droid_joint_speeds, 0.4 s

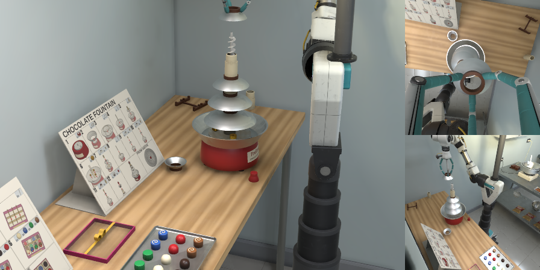R joints 4 140 23 95 -37 104 -36, 342 -285 556, 0 0 -100, -55 -83 0, 45, tips 0 -29 198, 25 15 199, -25 14 199. Torso joints 388. Base. Camera 104 1889 1078, 14 -90 -42, -99 -16 0

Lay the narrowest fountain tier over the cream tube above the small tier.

[-0.09, 0.01, 0.16, 0.16, 0.03, -0.12, -0.19, 0.83, 0.000, 0.000, 0.000, 0.000, 0.000, 0.000, 0.000, 0.000, 0.000, 0.000, 0.000, 0.000, 0.000]
